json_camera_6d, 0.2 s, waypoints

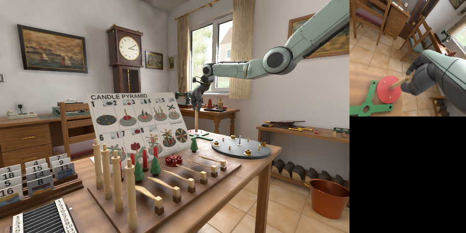R 141 -51 1046, 1 99 15, -35 -14 92, 16, tips 20 32 149, 20 82 150, 8 52 90, -14 48 80. Camera 273, -1 -99 -16
{"arm": {"position": [0.141, -0.051, 1.046], "rotation": [-0.935, 0.066, -0.348, -0.354, -0.139, 0.925], "gripper": 0.016, "thumb": [0.020, 0.032, 0.149], "index": [0.020, 0.082, 0.150], "middle": [0.008, 0.052, 0.090], "ring": [-0.014, 0.048, 0.080]}}

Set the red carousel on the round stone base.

{"arm": {"position": [0.141, -0.034, 1.049], "rotation": [-0.936, 0.064, -0.347, -0.353, -0.143, 0.925], "gripper": 0.011, "thumb": [0.020, 0.036, 0.149], "index": [0.020, 0.078, 0.150], "middle": [0.008, 0.052, 0.089], "ring": [-0.014, 0.048, 0.080]}}
